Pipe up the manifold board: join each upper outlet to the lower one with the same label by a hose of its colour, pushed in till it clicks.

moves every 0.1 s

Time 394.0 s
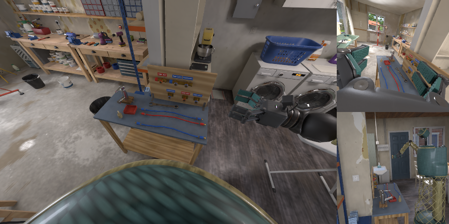C549 R561576326417507555556510582112e667521202 E529549

R499500500
B500500504
B500500515
B500500529
B500500543
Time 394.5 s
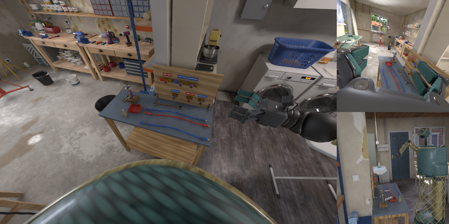C549 R561576326417507555556510582112e666521199 E529549

R498500503 B500500554
B500500562
B500500568
B500500572
B500500572
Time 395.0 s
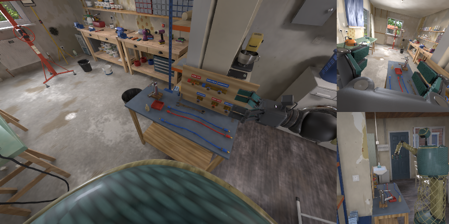C549 R560576326417507555556510582112e666521197 E529549

R498500501 B500500568
B500500562
B500500552
R500499499 B500500540
R501499498 B500500526
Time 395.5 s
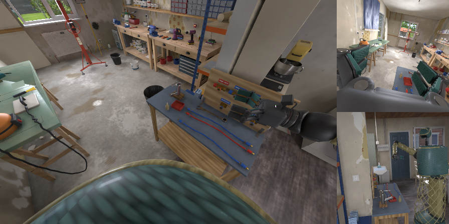C549 R560576326417507555556510582112e667521200 E529549

B500500512
R501500498
hold
hold
hold
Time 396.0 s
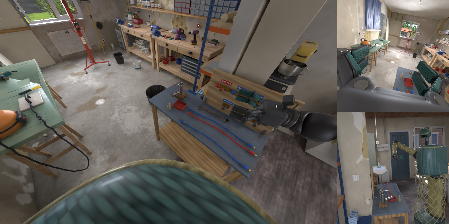C549 R561576326417507555556510582112e667521202 E529549

hold
hold
E499500
E486500
E459500
E428500
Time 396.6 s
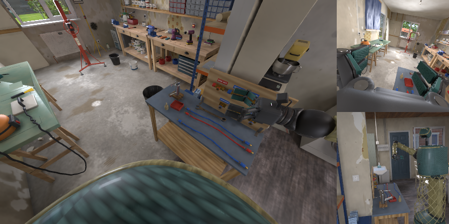C549 R555576330414507550551510585112e668521211 E525549

E408500
E407500
E428500
hold
hold
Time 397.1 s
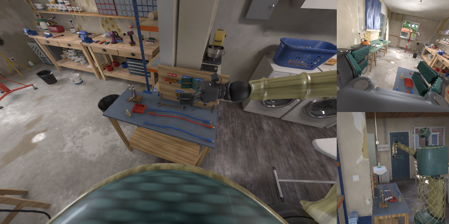C549 R508576344401507511512510599112e660521282 E501549

hold
hold
hold
hold
hold
R501502500502496500496
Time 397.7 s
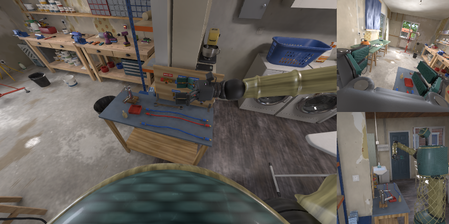C549 R506576344401507508509510599112e658521286 E500549

R503505501504492500488
R504508503505488499500
R505510503506485499491
R506511502507483499500
R506512502507482499492
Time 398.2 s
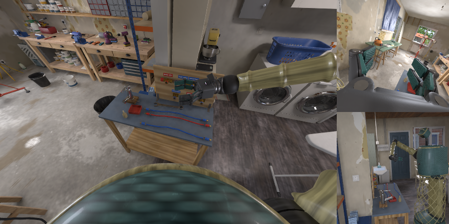C549 R509581345402509483483498598088e650514293 E500549

R507512503507482499500
R507512503507482499493
R507512503507482500500
R507513503507482500492
R508514503507482499500
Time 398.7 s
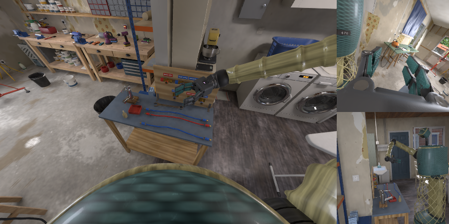C549 R513588347413514452451486586066e639512306 E500549

R508513503508482499494
R508513503508482500500
R508514503507482499500
R509515503507483499500
R509515503507483499500
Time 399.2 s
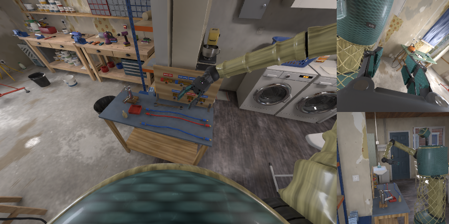C549 R519596349433523429425476562060e628513318 E500549

R509515503507482499500
R509516503508482500500
R509516504508482500500
R510516503507482499500
R511517503507482499500
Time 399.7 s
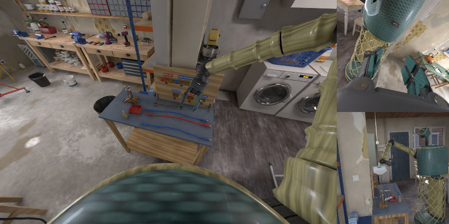C549 R525605351461534415409470530060e617515328 E500549

R511517503508483499500
R511518504508483499500
R511518504508482499500
R512519505507482499500e485505511
R513521506507482499500
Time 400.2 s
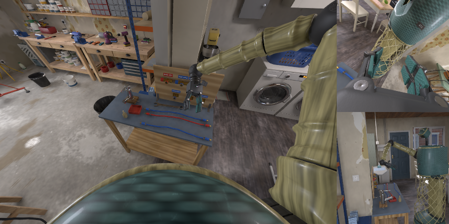C549 R532615353490547412405469494060e608516335 E500549

R514522507508482500500
R514522508508483500500
R515524508508482499500
R516525509508482499500
R517526511508482499500e489506508
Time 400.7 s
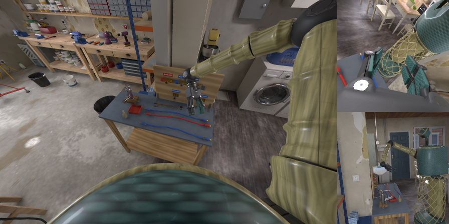C549 R540629358519559421413473459060e600519340 E500549

R518527511508482499500e492506507
R519528512508482499500e492505506
R520529512508482499500e492505506
R520529513508482499500e493505505
R521530514508482500500e494506505
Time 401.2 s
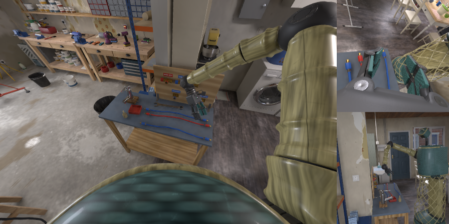C549 R551645366543568441432482429060e596523343 E500549

R522532515508482500500e495507505
R522533516508483499500e495509506
R522533517508483499500
R523534517508482500500
R522532515508483500500e499509504
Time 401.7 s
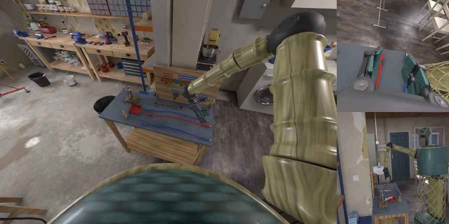C549 R564663375559574468459493409060e593528347 E500549

R520529514507485500500e500509504
R515523511506488500500e500507503
R510516507504491500500
R505508503
hold
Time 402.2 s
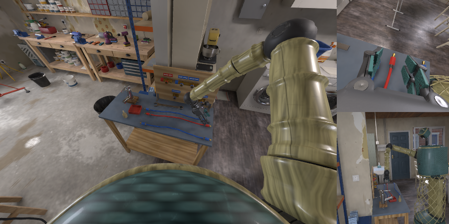C549 R570672379563576483474500403060e593531348 E500549

R500500500501500500500
hold
R500500499500500500491
R503504497
R505510495500499500477
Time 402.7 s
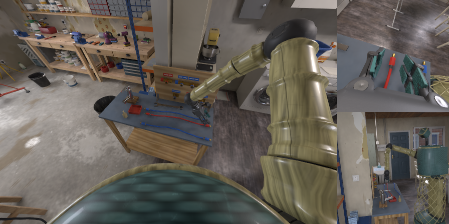C549 R571674379563576483475500403047e593532348 E500549

R507516495
R507519495500499500495
R506519495e504512503
R505516496e504513503
R504512498
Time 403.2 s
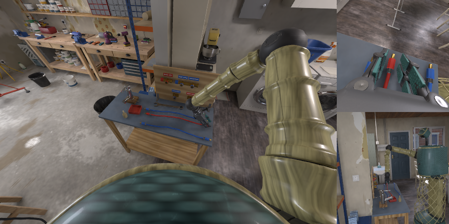C549 R574683376563576484476500403034e593538350 E500549

R502508499500500500494
R500504499
R500501500
R500500500
R500500500500500500472
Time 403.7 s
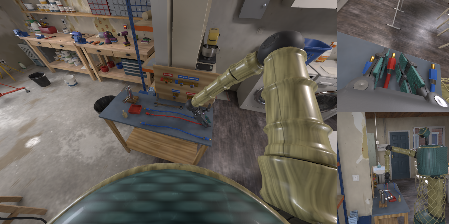C549 R574685376563576484476500403025e593539351 E500549

hold
hold
hold
hold
hold
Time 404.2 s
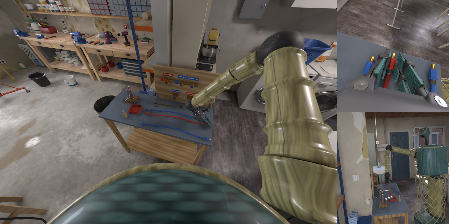C549 R574685376563576484476500403019e593539351 E500549

hold
hold
R499499500
hold
hold
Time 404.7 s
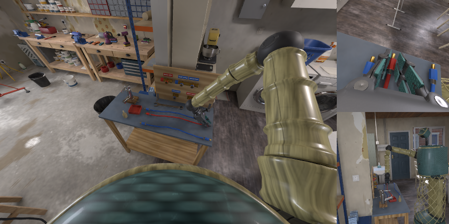C549 R574685376563576484476500403019e593539351 E500549

hold
R499493500501497500500
R498485501500493500500
R497475502500488500500e501478492
R497468503500485500500e503471488
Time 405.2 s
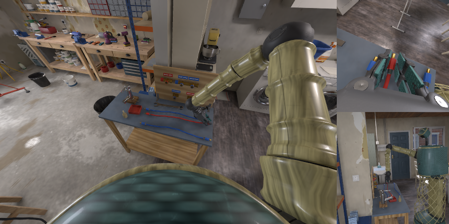C549 R574677377565576493489500401019e593533349 E500549

R497464504500483500500e501467486
R496463504500482500500e501466484
R495462504500482500500e502466482
R494462505500481499500e503467481
R493465506500481499500
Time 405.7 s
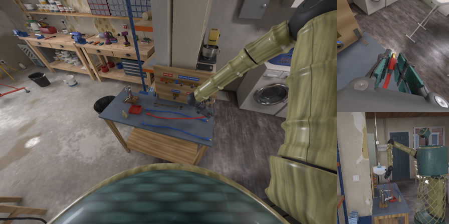C549 R571657380563576517525501403019e594514339 E500549

R490469508500481500500
R486473511500481500500e501478485
R482477513500482500500e500483488
R479483515500482500500e496487492
R476486517500481500500e494490495
